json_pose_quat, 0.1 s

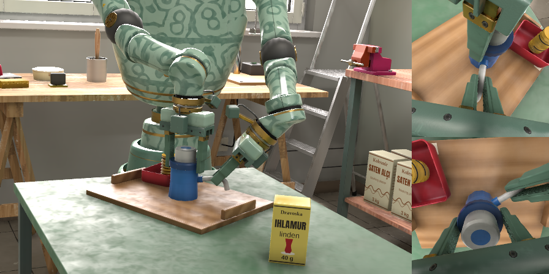R 567 29 86, 0 0 -100, 51 86 0, 67. L 577 102 61, -9 -64 -76, -99 15 -1, 10. Base. Camera 1987 -14 466, -97 6 -22, 5 100 6
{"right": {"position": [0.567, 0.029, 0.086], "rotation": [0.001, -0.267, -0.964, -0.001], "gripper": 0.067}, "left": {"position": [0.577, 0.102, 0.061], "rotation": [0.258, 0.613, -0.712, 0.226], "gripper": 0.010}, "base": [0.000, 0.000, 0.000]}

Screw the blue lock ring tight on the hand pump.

{"right": {"position": [0.567, 0.029, 0.085], "rotation": [0.001, -0.327, -0.945, -0.001], "gripper": 0.057}, "left": {"position": [0.578, 0.101, 0.061], "rotation": [0.256, 0.614, -0.711, 0.228], "gripper": 0.000}}
